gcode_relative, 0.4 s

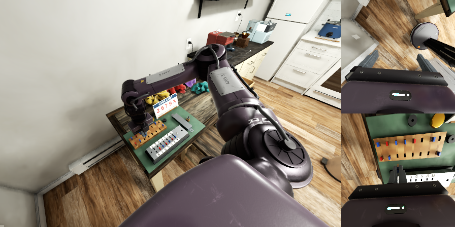R 471 -183 101, 0 0 -100, -2 -100 0, 4. L 469 276 366, 0 0 -100, -74 -67 0, 110. Base. Head -42 48. Camera 116 -52 659, 50 -45 -74, -67 -75 0

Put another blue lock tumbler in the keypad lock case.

T1 G91 G1 X-77.0 Y0.7 Z3.9 A0.0 B0.0 C0.0 S0.0
T2 G91 G1 X-0.5 Y-0.3 Z0.3
